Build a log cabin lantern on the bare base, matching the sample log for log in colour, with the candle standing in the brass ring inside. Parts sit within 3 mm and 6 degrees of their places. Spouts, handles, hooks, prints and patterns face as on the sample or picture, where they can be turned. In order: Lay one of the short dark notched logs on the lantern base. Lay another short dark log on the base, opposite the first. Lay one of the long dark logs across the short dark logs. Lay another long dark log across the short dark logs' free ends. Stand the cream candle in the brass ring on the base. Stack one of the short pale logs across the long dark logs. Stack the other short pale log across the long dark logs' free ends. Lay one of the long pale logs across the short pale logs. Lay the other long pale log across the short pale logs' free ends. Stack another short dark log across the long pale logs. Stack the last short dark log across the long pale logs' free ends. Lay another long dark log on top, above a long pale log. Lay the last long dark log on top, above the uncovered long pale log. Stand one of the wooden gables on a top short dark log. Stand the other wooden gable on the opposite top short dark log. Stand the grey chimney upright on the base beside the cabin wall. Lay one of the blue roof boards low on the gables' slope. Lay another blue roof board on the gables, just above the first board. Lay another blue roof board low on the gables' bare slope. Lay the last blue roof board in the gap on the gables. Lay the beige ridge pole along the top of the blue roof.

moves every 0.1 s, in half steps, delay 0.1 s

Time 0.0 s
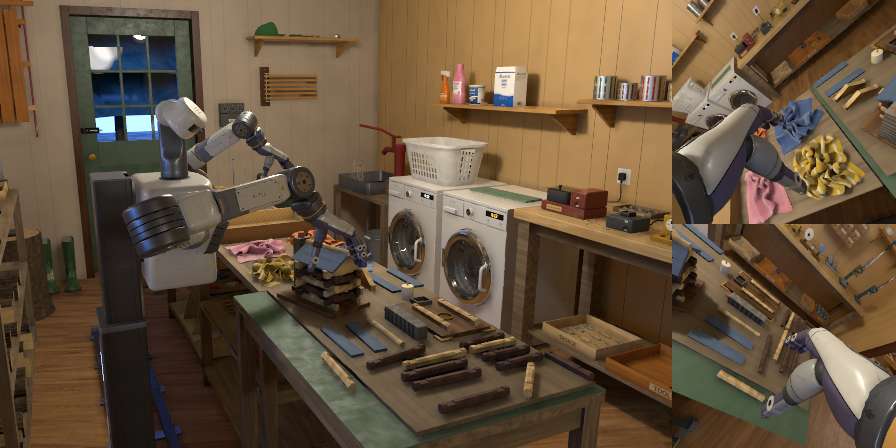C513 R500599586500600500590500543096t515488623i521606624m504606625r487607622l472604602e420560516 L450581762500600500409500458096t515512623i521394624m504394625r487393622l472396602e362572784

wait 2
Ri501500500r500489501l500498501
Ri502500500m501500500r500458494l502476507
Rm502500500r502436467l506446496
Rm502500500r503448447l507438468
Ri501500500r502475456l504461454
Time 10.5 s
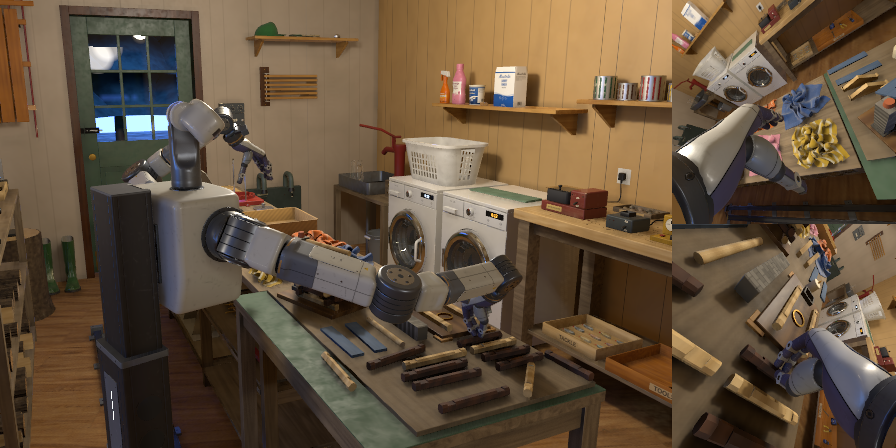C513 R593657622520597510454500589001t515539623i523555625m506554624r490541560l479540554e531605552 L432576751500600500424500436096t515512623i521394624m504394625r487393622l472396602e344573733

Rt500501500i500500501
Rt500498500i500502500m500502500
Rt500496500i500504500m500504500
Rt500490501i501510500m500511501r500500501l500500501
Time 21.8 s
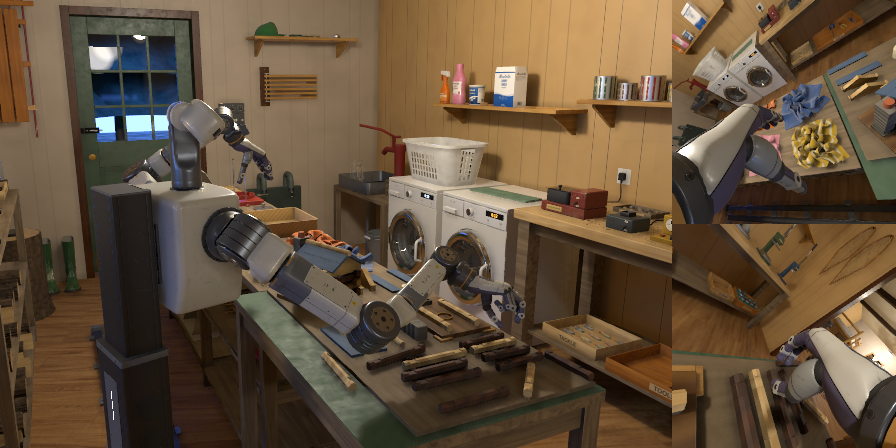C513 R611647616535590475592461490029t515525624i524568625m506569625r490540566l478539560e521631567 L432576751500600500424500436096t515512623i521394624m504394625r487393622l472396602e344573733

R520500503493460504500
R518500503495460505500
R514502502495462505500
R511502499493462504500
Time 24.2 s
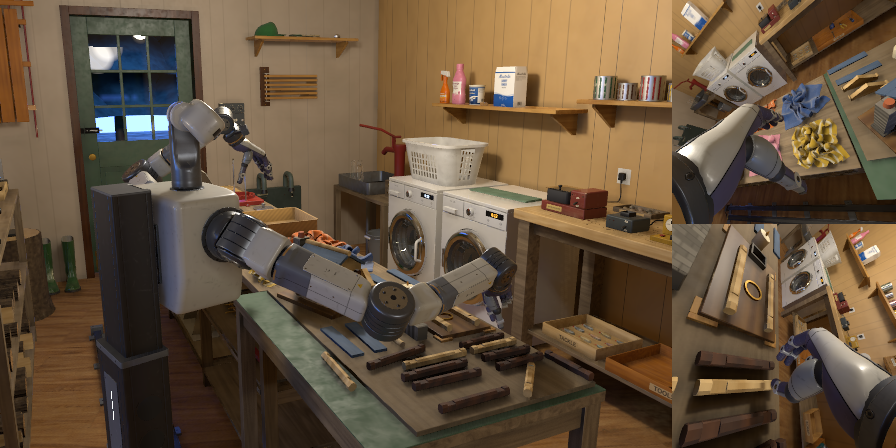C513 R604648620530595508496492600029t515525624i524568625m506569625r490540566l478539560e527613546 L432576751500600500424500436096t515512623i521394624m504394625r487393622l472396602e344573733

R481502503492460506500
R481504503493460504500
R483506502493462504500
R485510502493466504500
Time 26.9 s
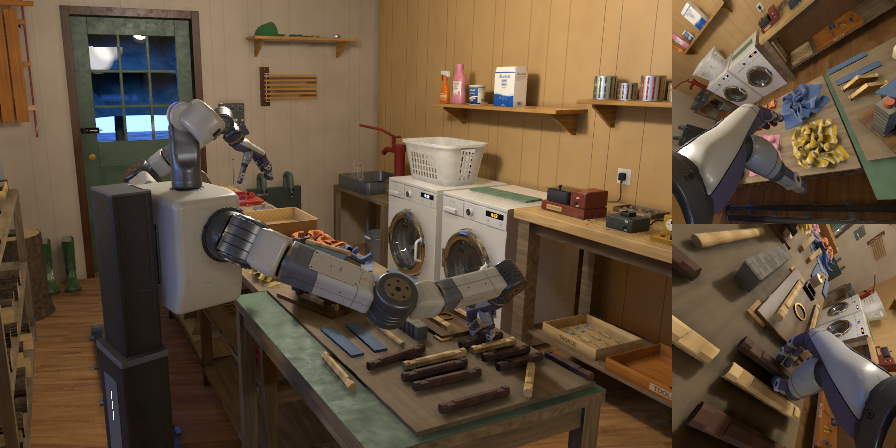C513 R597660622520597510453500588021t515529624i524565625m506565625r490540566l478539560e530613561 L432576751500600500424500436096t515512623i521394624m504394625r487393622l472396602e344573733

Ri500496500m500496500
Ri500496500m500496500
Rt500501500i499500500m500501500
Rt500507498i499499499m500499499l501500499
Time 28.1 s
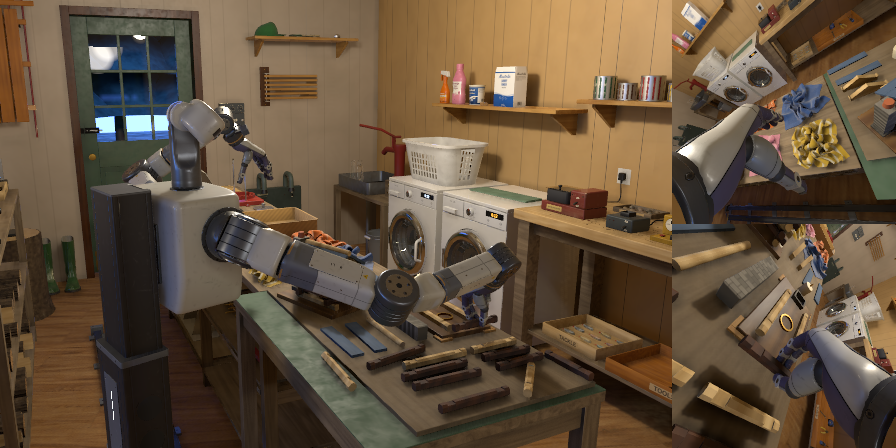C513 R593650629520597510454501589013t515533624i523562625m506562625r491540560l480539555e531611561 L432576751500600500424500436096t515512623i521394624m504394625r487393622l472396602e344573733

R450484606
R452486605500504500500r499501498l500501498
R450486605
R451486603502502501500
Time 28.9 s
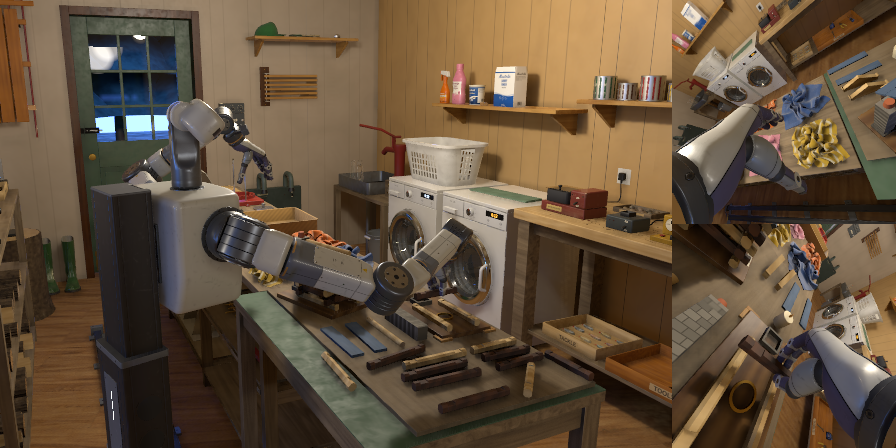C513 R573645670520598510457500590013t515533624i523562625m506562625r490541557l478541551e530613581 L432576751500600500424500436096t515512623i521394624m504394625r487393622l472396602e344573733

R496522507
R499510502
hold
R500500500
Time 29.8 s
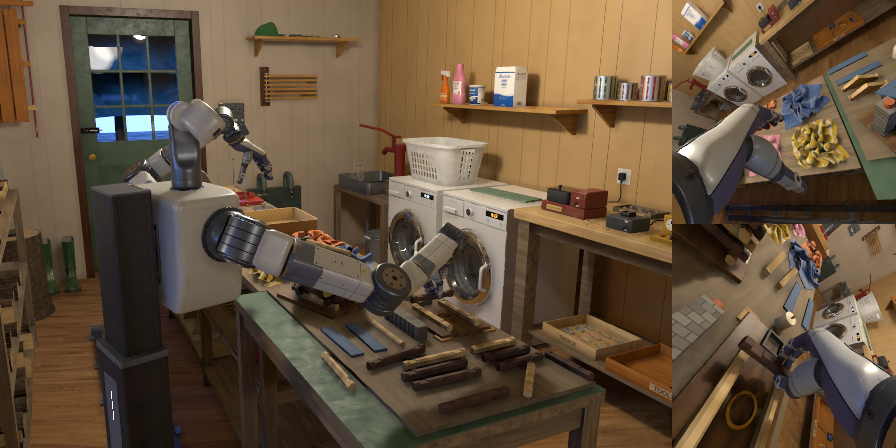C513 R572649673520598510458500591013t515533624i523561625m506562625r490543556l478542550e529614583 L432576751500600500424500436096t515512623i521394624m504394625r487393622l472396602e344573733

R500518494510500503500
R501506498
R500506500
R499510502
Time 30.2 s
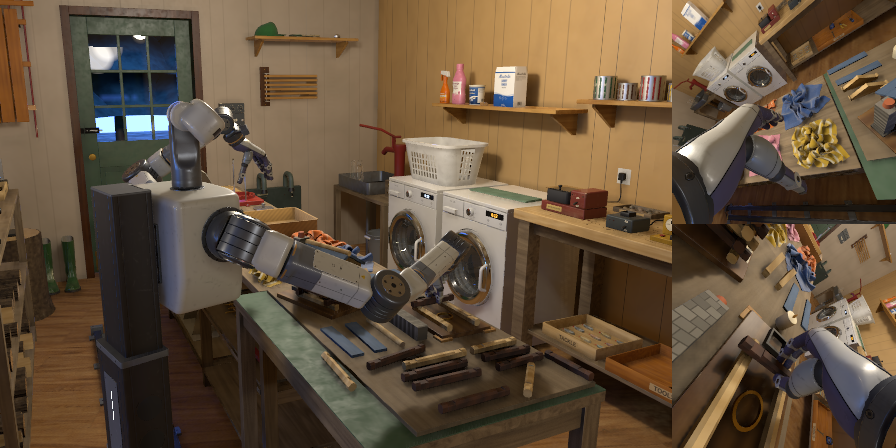C513 R573652672518597516458493590013t515533624i523561625m506562625r490543556l478542550e528617581 L432576751500600500424500436096t515512623i521394624m504394625r487393622l472396602e344573733

R498510501e504496499
Re505494497
hold
R500502500
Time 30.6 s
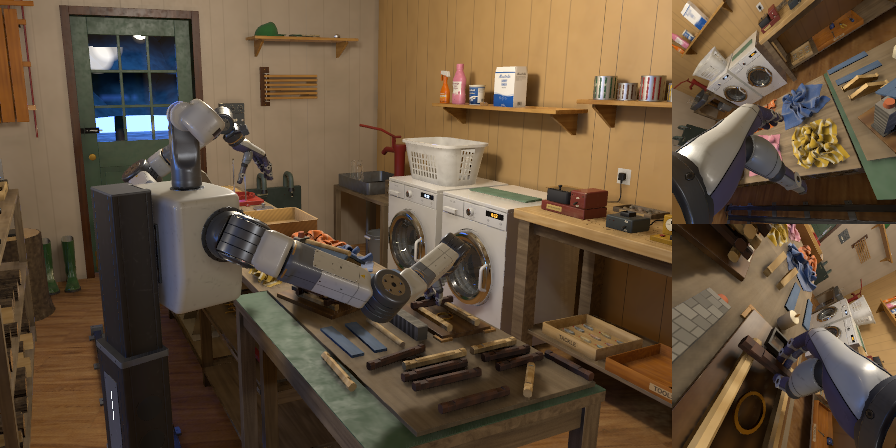C513 R572653672518597516458493590013t515533624i523561625m506562625r490543556l478542550e528617580 L432576751500600500424500436096t515512623i521394624m504394625r487393622l472396602e344573733

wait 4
Rt501509498i500496499m500495498
Rt500503499i500499499m500498499
Rt500499500i500501500m500501500
Rt500497500i500503500m500503500
Rt500495500i500505500m500505500
Rt500493500i500507500m500506500r500500503l500498504
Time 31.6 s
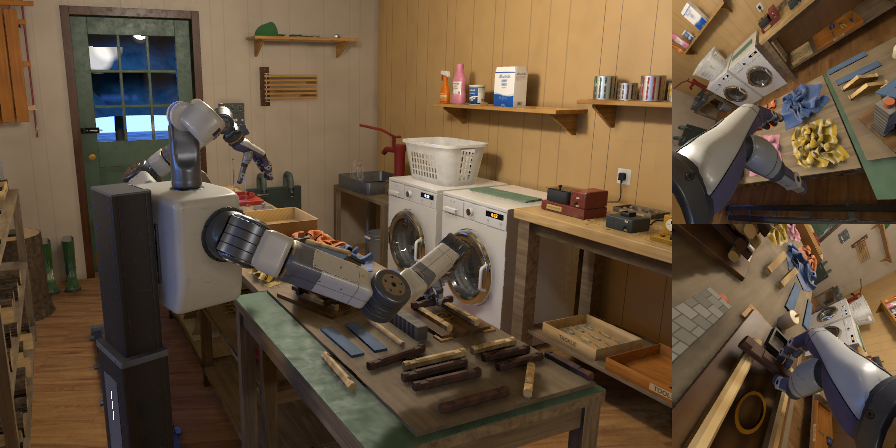C513 R572653672518597516458493590016t515531624i524562625m506563625r490543556l478542550e528617580 L432576751500600500424500436096t515512623i521394624m504394625r487393622l472396602e344573733

Rt500495500i500504500r500499504l500499503
Rr500498507l501498506
Rr500499504l500499502
Rr499501504l501498503
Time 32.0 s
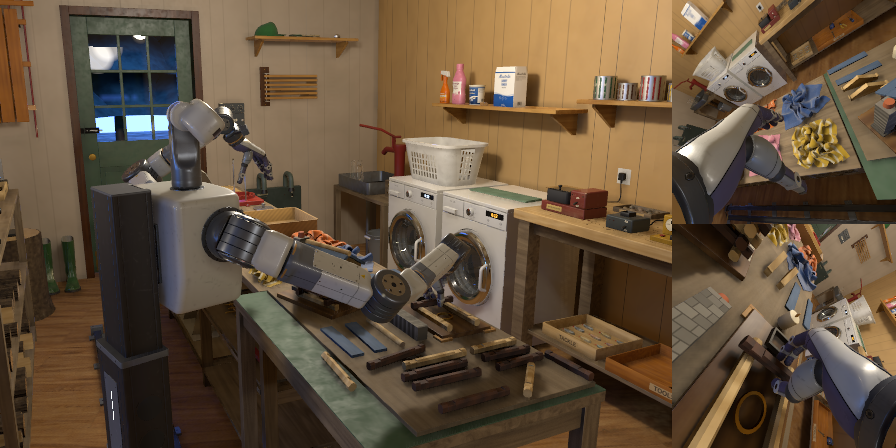C513 R572654672518597516458493590029t514525624i524569625m506569625r490542560l478540554e528617580 L432576751500600500424500436096t515512623i521394624m504394625r487393622l472396602e344573733

R500496500r500500502l501499503
R501482498r500500502
R504466493
R515458469498500499500r500499501l500500501
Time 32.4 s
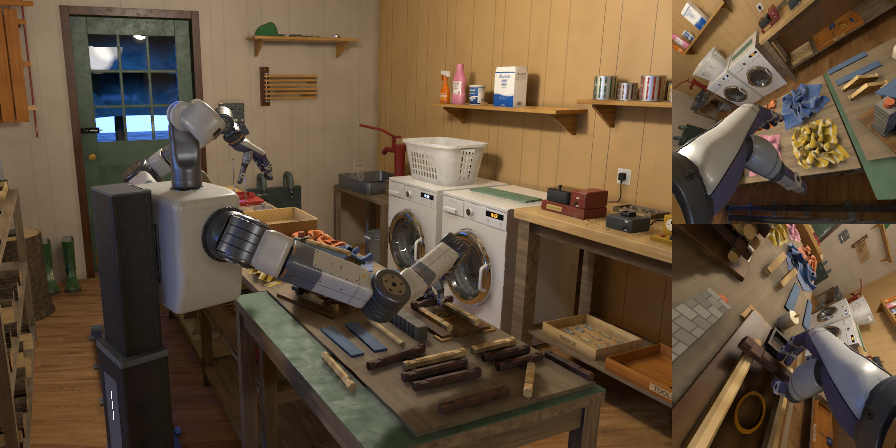C513 R572652672518597516458493590029t514525624i524568625m506569625r490541564l479539558e528617580 L432576751500600500424500436096t515512623i521394624m504394625r487393622l472396602e344573733

R525462439r500499501
R537476413
R540494401498502501500
R543504398496502501500r500500501
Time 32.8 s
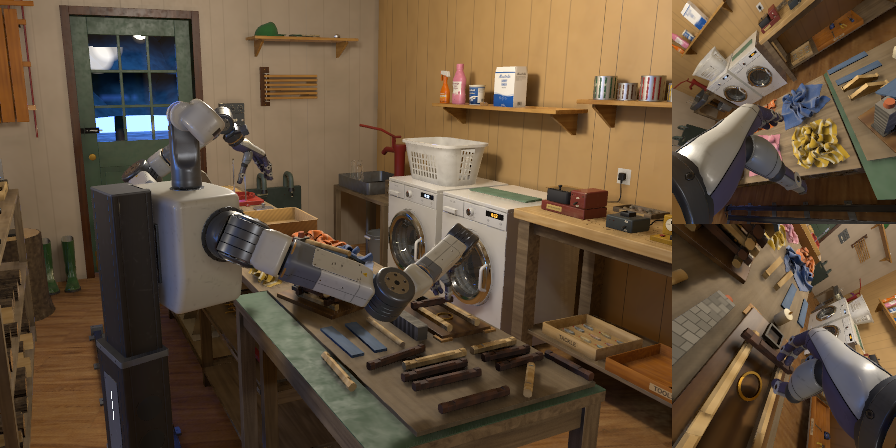C513 R577645661519597515458494590029t514525624i524568625m506569625r490541565l479538559e530614573 L432576751500600500424500436096t515512623i521394624m504394625r487393622l472396602e344573733

R542506400
R540506399496500499500
R541506397496502499500
R543504396
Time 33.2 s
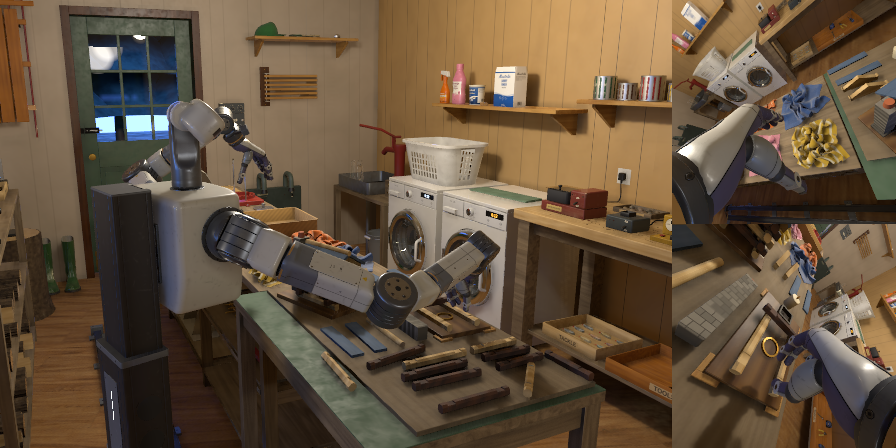C513 R586646640519597512459496591029t514525624i524568625m506569625r490540566l479539559e530613561 L432576751500600500424500436096t515512623i521394624m504394625r487393622l472396602e344573733

R543506398498502499500
R542508400496502499500
R542508400
R539510405496500499500e503478476
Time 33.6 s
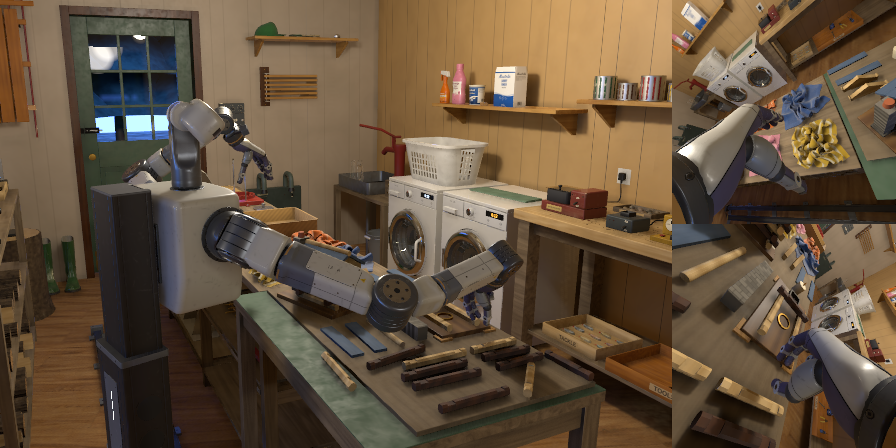C513 R595647618520597511460498592029t514525624i524568625m506569625r490540566l479539559e530610552 L432576751500600500424500436096t515512623i521394624m504394625r487393622l472396602e344573733

R534514416
R525522440498502499500
R513526466498502499500
R506518487
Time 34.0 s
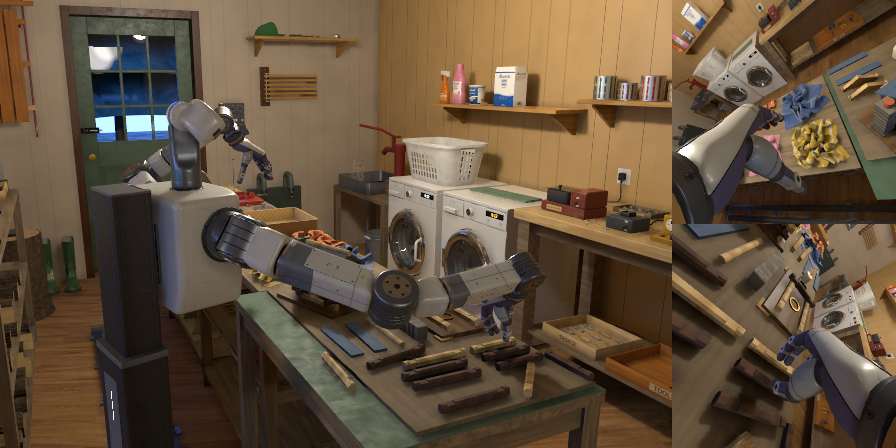C513 R602650601520598509460499592029t514525624i524568625m506569625r490540566l479539559e530607549 L432576751500600500424500436096t515512623i521394624m504394625r487393622l472396602e344573733

R503508497
hold
hold
hold
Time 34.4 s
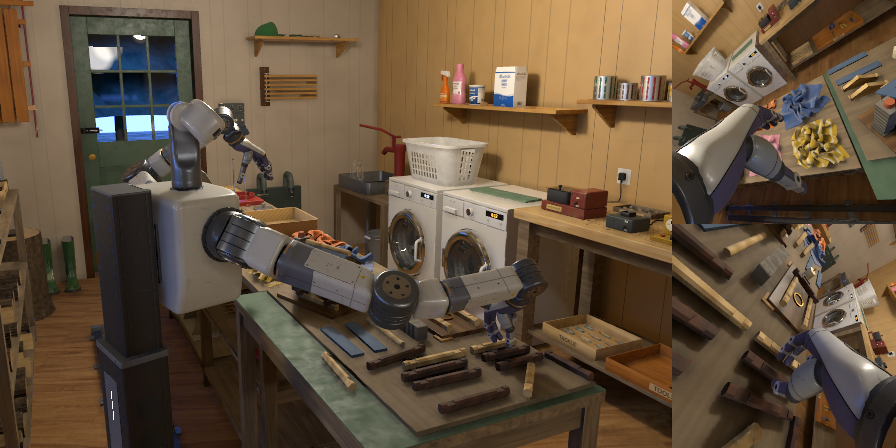C513 R602652599520598508461500592029t514525624i524568625m506569625r490540566l479539559e530608549 L432576751500600500424500436096t515512623i521394624m504394625r487393622l472396602e344573733

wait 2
R499510498
R499522496
R499530496502500499500
R501530498
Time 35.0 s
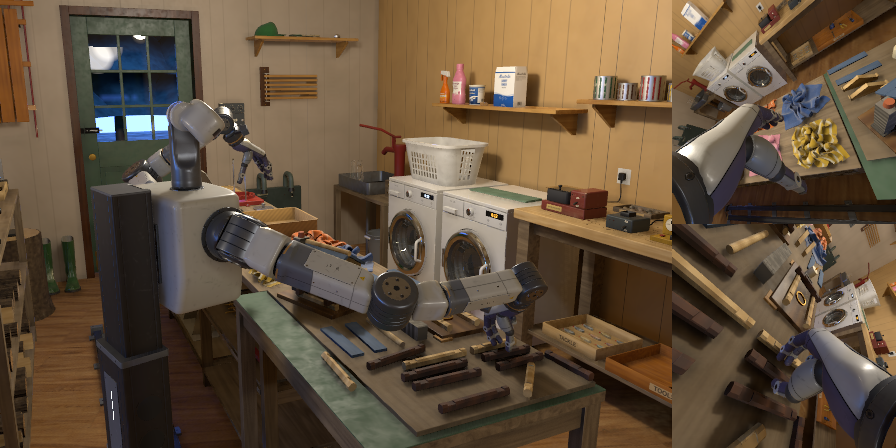C513 R602655599520598508461500592029t514525624i524568625m506569625r490540566l479539559e530608549 L432576751500600500424500436096t515512623i521394624m504394625r487393622l472396602e344573733

R500526500
R499520502
hold
hold
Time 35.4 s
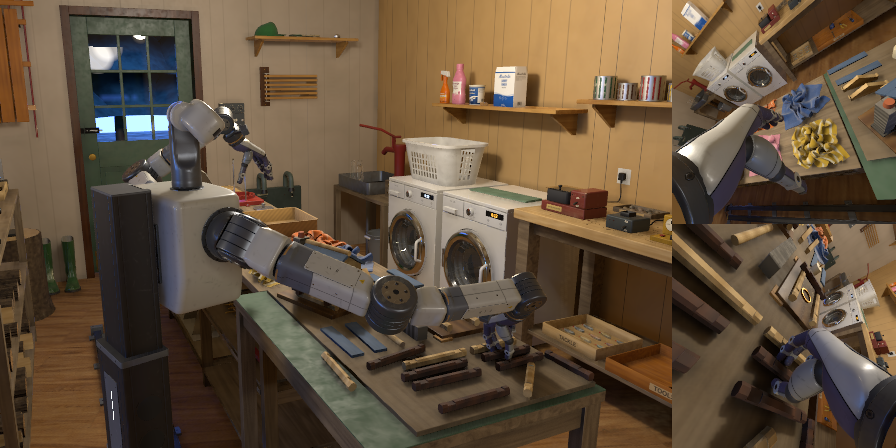C513 R602660599521597509461500592029t514525624i524568625m506569625r490540566l479539559e529611550 L432576751500600500424500436096t515512623i521394624m504394625r487393622l472396602e344573733

hold
Rt501504500i500497500m500496500
hold
Rm500496500
Rt500503500i500497500m500496500
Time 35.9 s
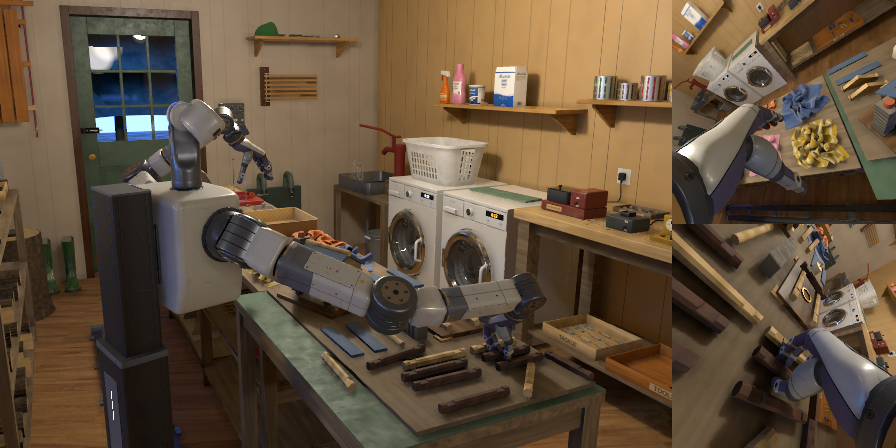C513 R602660599521597509461500592023t515528624i524566625m506566625r490540566l479539559e529611550 L432576751500600500424500436096t515512623i521394624m504394625r487393622l472396602e344573733

Rt500503500m500496500
Rt500503500i500497500m500496500
Rt500503500i500497500m500495500
Rt500499500i500497501m501500500
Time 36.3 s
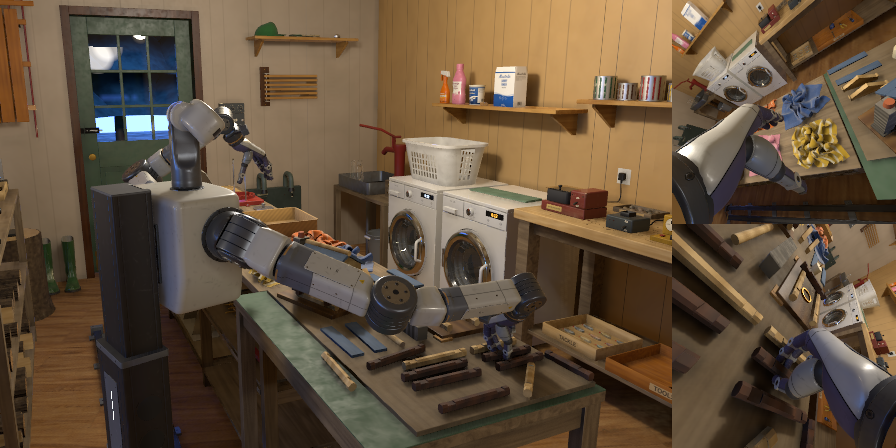C513 R602660599521597509461500592017t515531624i524563625m506562625r490540566l479539559e529611550 L432576751500600500424500436096t515512623i521394624m504394625r487393622l472396602e344573733

Ri500497501m500501500
Ri500498500
Rt500506499m500496499r500500499l500501500
Rt501512497i499497498m500493498r500500497l500501498
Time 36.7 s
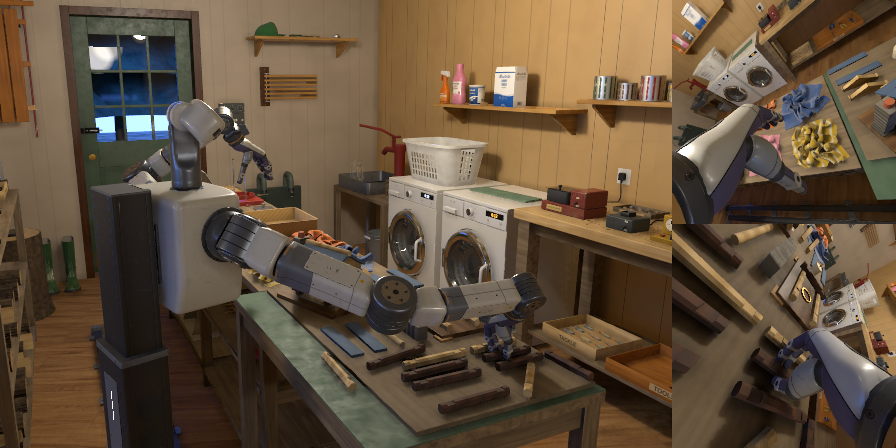C513 R602660599521597509461500592017t515529624i524561626m506562625r490540566l479539559e529611550 L432576751500600500424500436096t515512623i521394624m504394625r487393622l472396602e344573733

R500498500t501516496i499495498m500492497l501500497
R498482501t501514496i499494498r500500497l501501497
R496462507m499492497r500500497l501501498
R483450533r500500497l500500498
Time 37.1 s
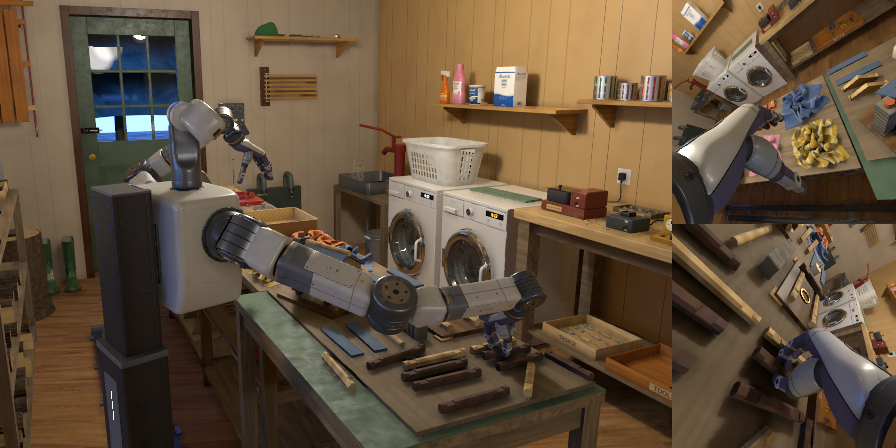C513 R602658599521597509461500592013t515532624i524561625m507561625r490540563l479540556e529610549 L432576751500600500424500436096t515512623i521394624m504394625r487393622l472396602e344573733

R466448561500498500500r500500497l500500498
R453460587r500500497l500500498
R448472598499498502500e501504511
R446480603499498502500r500501497l500501498
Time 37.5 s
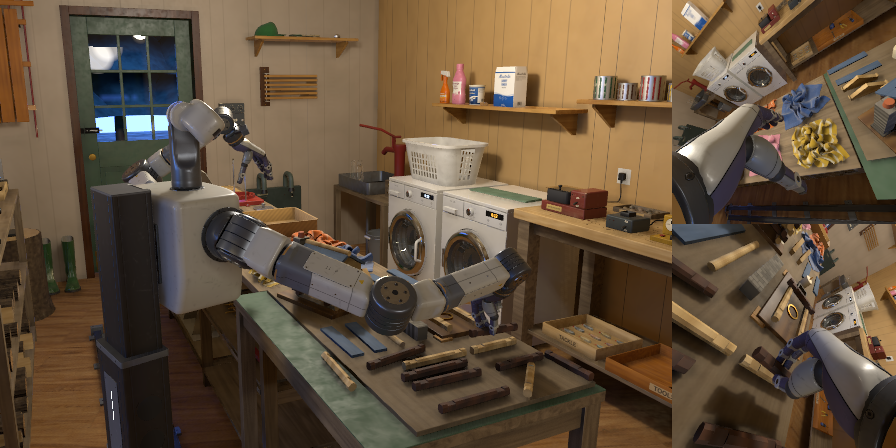C513 R595649613521597509460500592013t515532624i524561625m506560625r490540559l479540554e529610548 L432576751500600500424500436096t515512623i521394624m504394625r487393622l472396602e344573733

R446482603500496500500
R448490600
R453498589r499501499l500501499
R466512561
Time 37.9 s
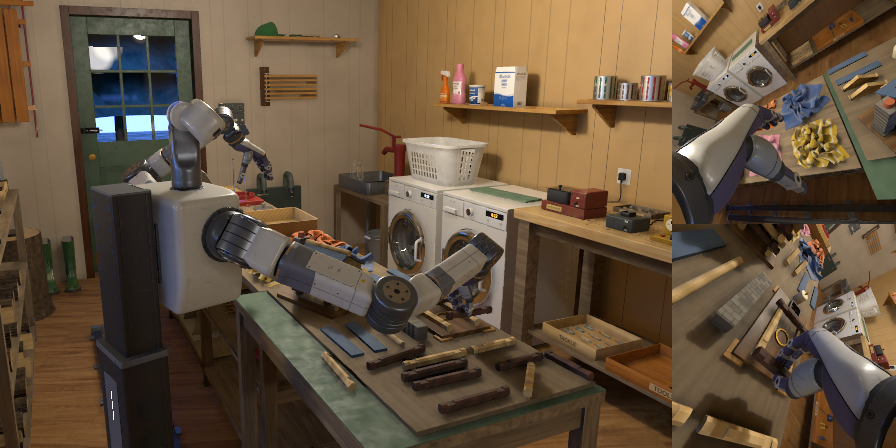C513 R584646633521597509458500591013t515532624i524561625m506560625r490541557l478541552e529612554 L432576751500600500424500436096t515512623i521394624m504394625r487393622l472396602e344573733

R480524534
R492520512r500501499
hold
hold
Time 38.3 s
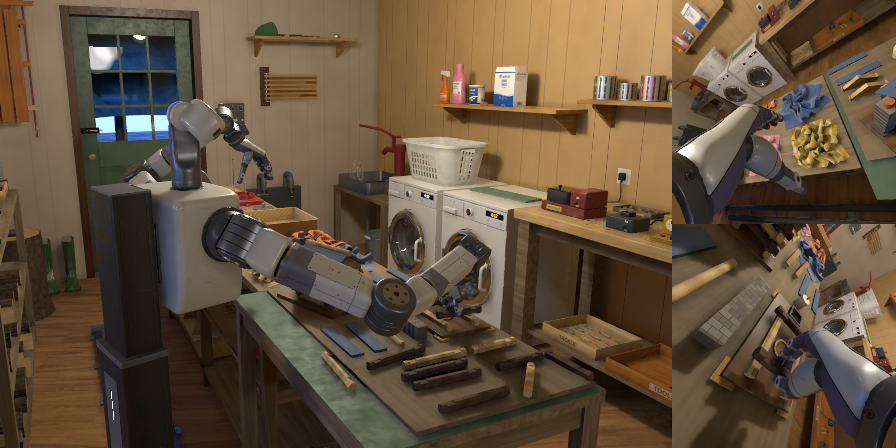C513 R580649640521597509458500591013t515532624i524561625m506560625r490542556l478542551e529615558 L432576751500600500424500436096t515512623i521394624m504394625r487393622l472396602e344573733

R500500500500498500500
hold
hold
hold
R500508500502498499500
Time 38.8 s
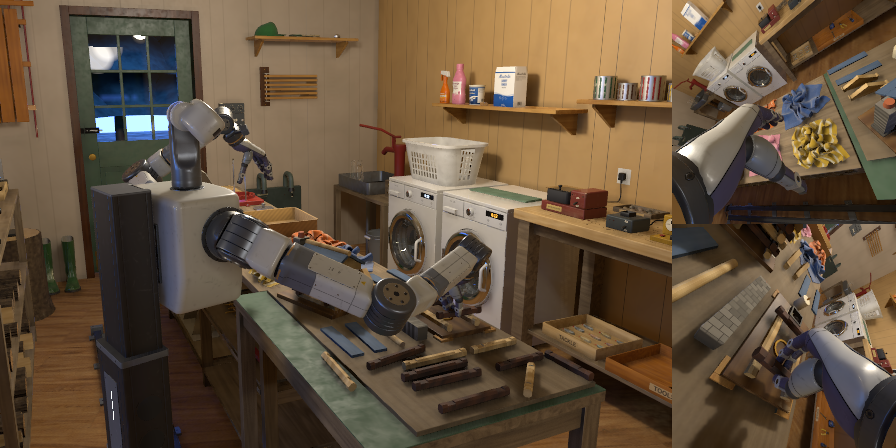C513 R580649640520597509457500590013t515532624i524561625m506560625r490543556l478542551e529615558 L432576751500600500424500436096t515512623i521394624m504394625r487393622l472396602e344573733

R500516500503496497500
R500514500503496497500
R500508500
R498508499
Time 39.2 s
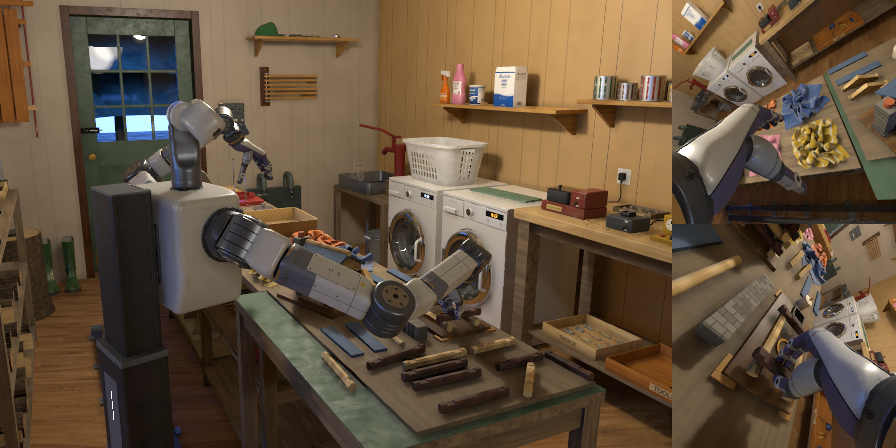C513 R580651640522597512455499589013t515532624i524561625m506560625r490543556l478542551e528616557 L432576751500600500424500436096t515512623i521394624m504394625r487393622l472396602e344573733

R498512499
R500510500
hold
hold
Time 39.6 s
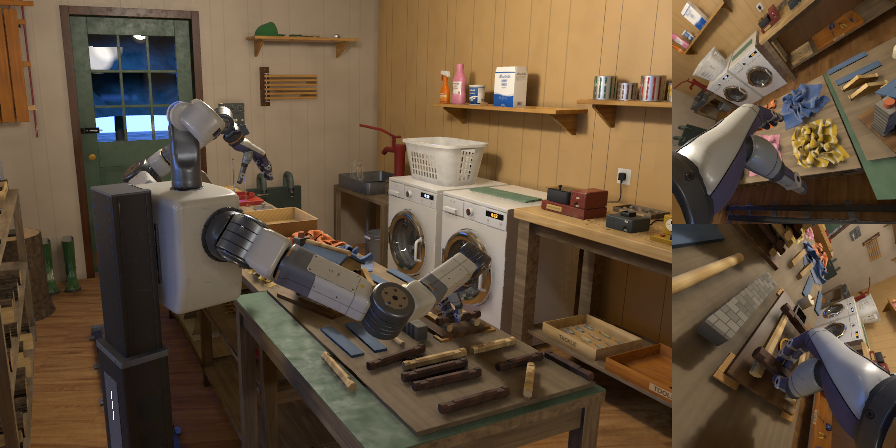C513 R580653640522597512455499589013t515532624i524561625m506560625r490543556l478542551e528617557 L432576751500600500424500436096t515512623i521394624m504394625r487393622l472396602e344573733

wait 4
Rt500507498i500497499m500496498
Rt501500500i500499500m500499500
Rt500498500i500502500m500502500
Rt500496500i500504500m500504500
R500502500t500494500i500507500m500509500r500499502l500499501
Rt500494500m500507500r500497503l500500503
Rt500497500r500498506l500499503
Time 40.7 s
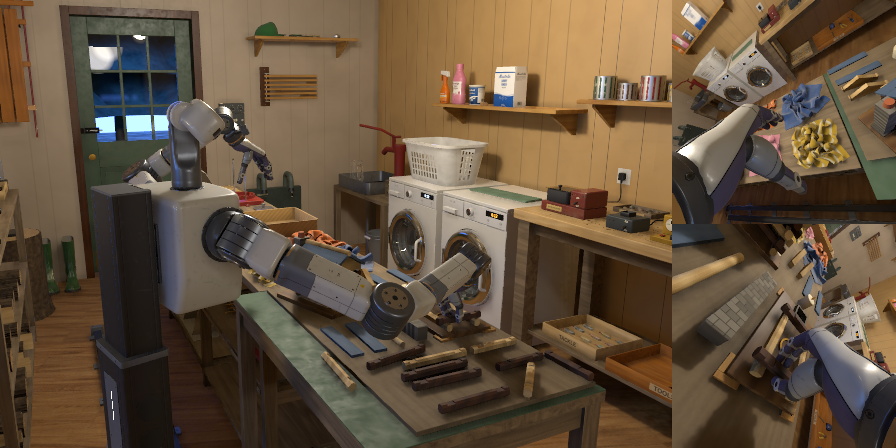C513 R580653640522597512455499589025t515527624i524566625m506567626r490542557l478541552e528617557 L432576751500600500424500436096t515512623i521394624m504394625r487393622l472396602e344573733

Rr500499504l501497504
Rr500500503l501498505
Rr500500502l500500503
R500492500r500500502l500501503
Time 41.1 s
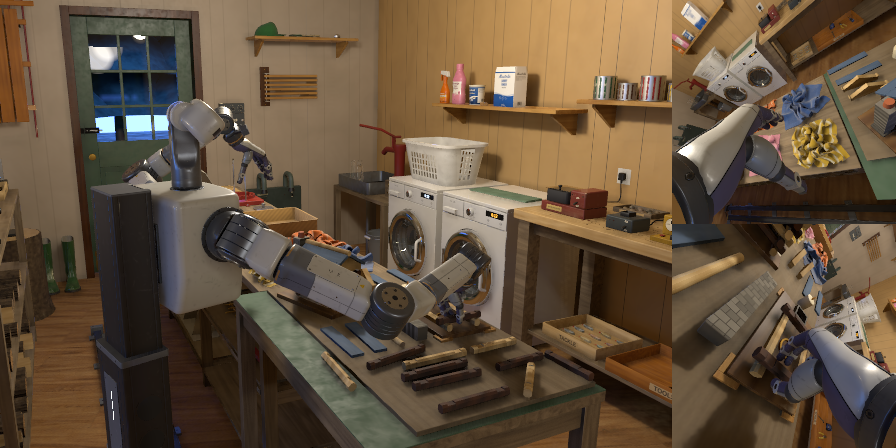C513 R580653640522597512455499589029t515525624i524568625m506569625r490540562l479539557e528617557 L432576751500600500424500436096t515512623i521394624m504394625r487393622l472396602e344573733

R500480500r500500502l500500502
R500464500r500500502
R500450500r500500502
R500456500r500500502
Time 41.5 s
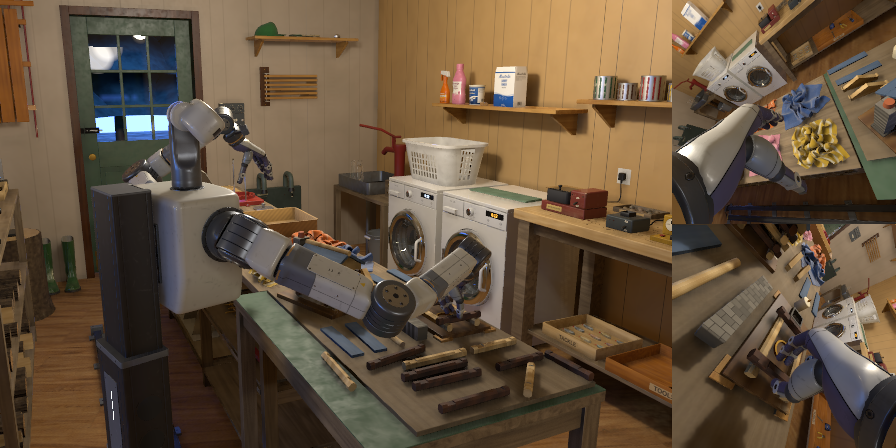C513 R580648640522597512455499589029t515525624i524568625m506569625r490540565l478539559e528616557 L432576751500600500424500436096t515512623i521394624m504394625r487393622l472396602e344573733

R500476500
hold
hold
R500500500
R500490500e501486496 L500490500e500490500
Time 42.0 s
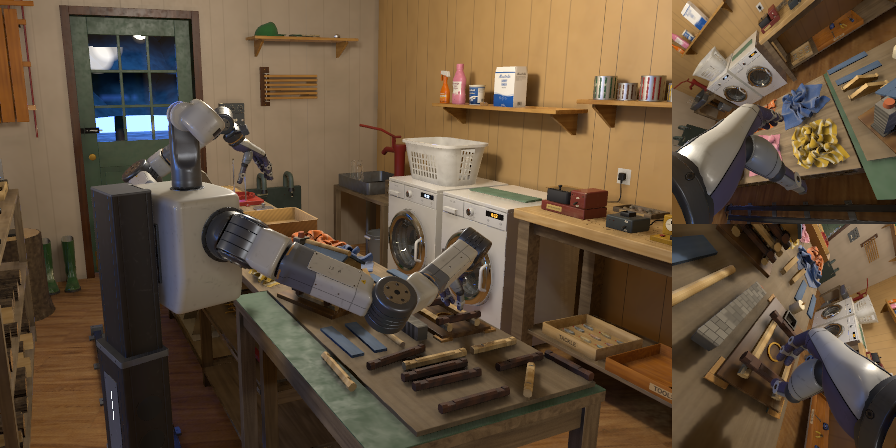C513 R580644640522597512455499589029t515525624i524568625m506569625r490540566l478539560e529614557 L432576751500600500424500436096t515512623i521394624m504394625r487393622l472396602e344573733

R500474500e501470496 L500474500e500474500
R500456500e501458498 L500456500e502460501
R500448500e500454500 L500448500e504454501
R500448500e500454500 L500448500e504454501
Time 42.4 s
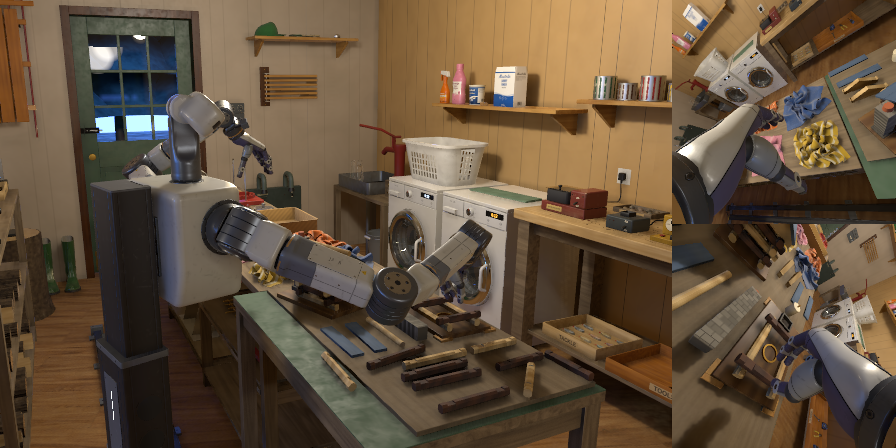C513 R580638640522597512455499589029t515525624i524568625m506569625r490540566l478539560e530608557 L432569751500600500424500436096t515512623i521394624m504394625r487393622l472396602e345568733

R500454500e500456500 L500454500e502456501
R500460500e500460500 L500460500e500460500
R500468500e498464499 L500468500e496462499
R500480500e498472499 L500480500e492470498
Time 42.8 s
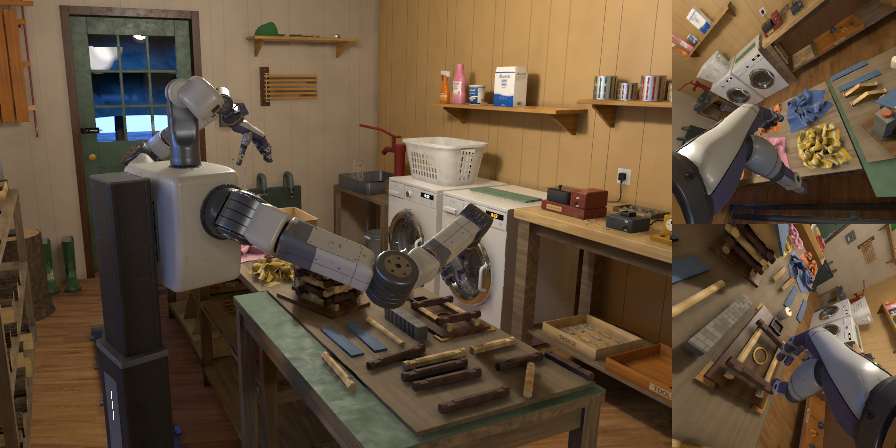C513 R580628640522597512455499589029t515525624i524568625m506569625r490540566l478539560e530599557 L432560751500600500424500436096t515512623i521394624m504394625r487393622l472396602e345559733

hold
hold
hold
hold
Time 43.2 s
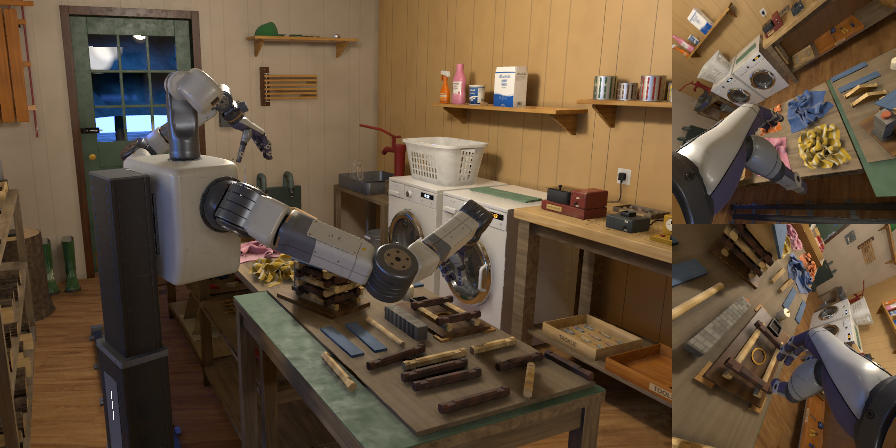C513 R580627640522597512455499589029t515525624i524568625m506569625r490540566l478539560e529596557 L432558751500600500424500436096t515512623i521394624m504394625r487393622l472396602e344555732

hold
R496504484
R493510467499500502500
R488516445496502505500
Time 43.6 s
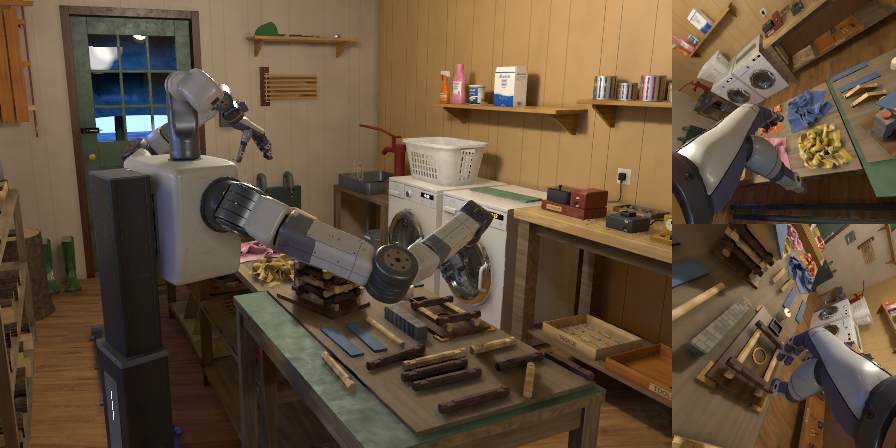C513 R580627638522597512455499589029t515525624i524568625m506569625r490540566l478539560e529596556 L432558751500600500424500436096t515512623i521394624m504394625r487393622l472396602e344555732

R485522427496502507500 L501500498
R481526412495502509500
R479528403495502509500
R477528402495502509500
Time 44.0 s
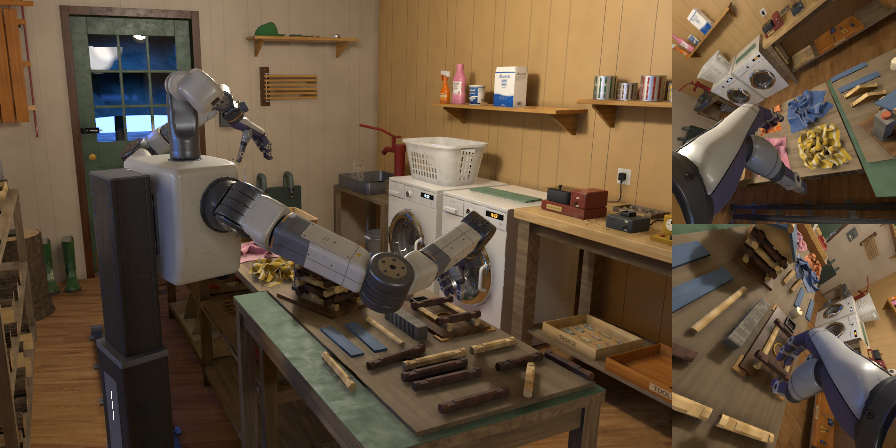C513 R576632623517598509457500590029t515525624i524568625m506569625r490540566l478539560e526596544 L432558751500600500424500436096t515512623i521394624m504394625r487393622l472396602e344555732

R477530402495500509500
R477530402495500509500
R477530402495502509500
R478530400495502509500e469460431
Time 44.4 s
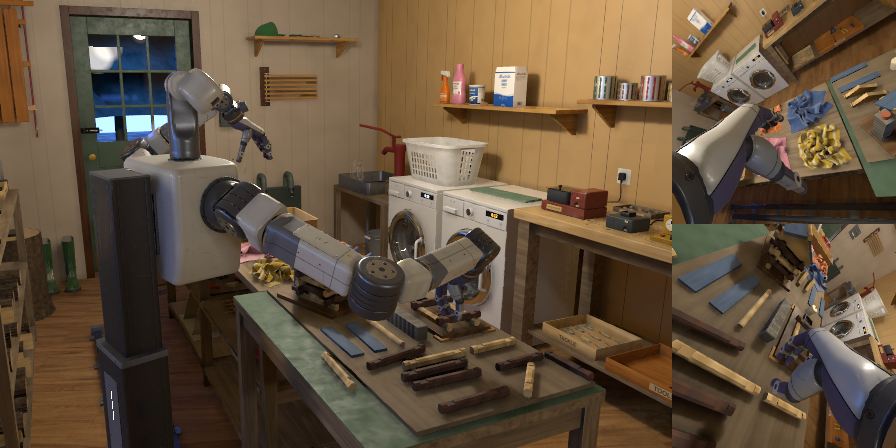C513 R571638602511599506457500590029t515525624i524568625m506569625r490540566l478539560e520594528 L432558751500600500424500436096t515512623i521394624m504394625r487393622l472396602e344555732

R479528403495502509500
R479530403495502509500
R479532403495502509500
R479532409495502509500
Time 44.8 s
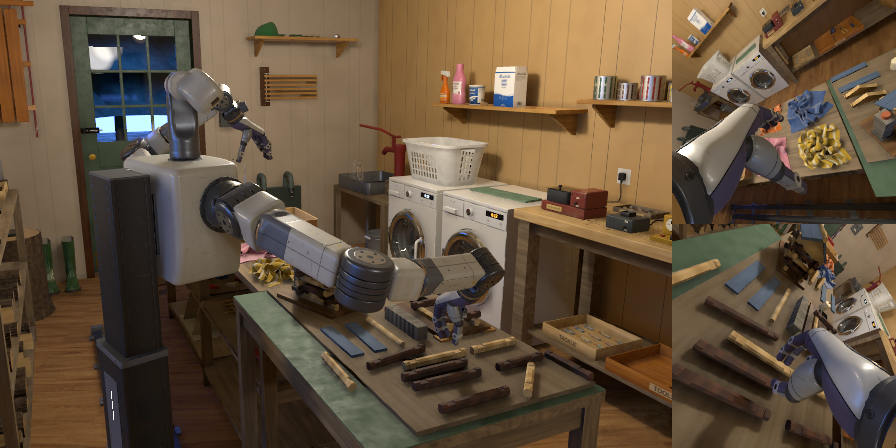C513 R566644582505600503459500591029t515525624i524568625m506569625r490540566l478539560e514585515 L432558751500600500424500436096t515512623i521394624m504394625r487393622l472396602e344555732

R482532424496500507500
R489534449498500506500
R495532472
R499520489
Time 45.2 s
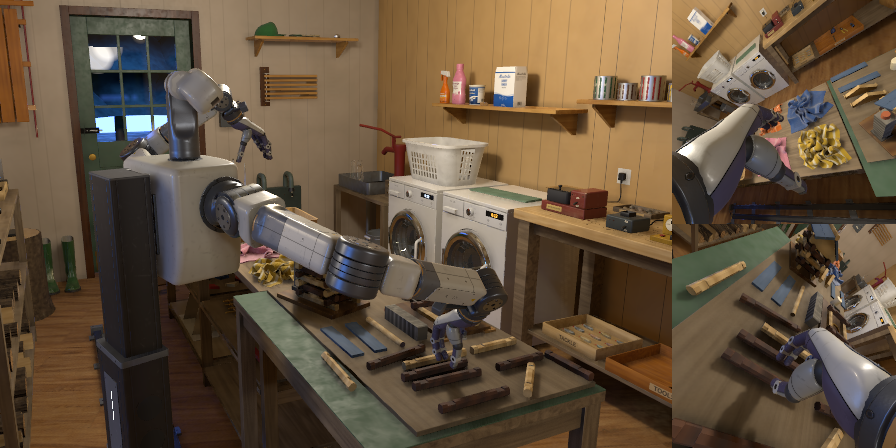C513 R563651568501600501459499591029t515525624i524568625m506569625r490540566l478539560e510577509 L432558751500600500424500436096t515512623i521394624m504394625r487393622l472396602e344555732

R499508498
hold
hold
R500500500
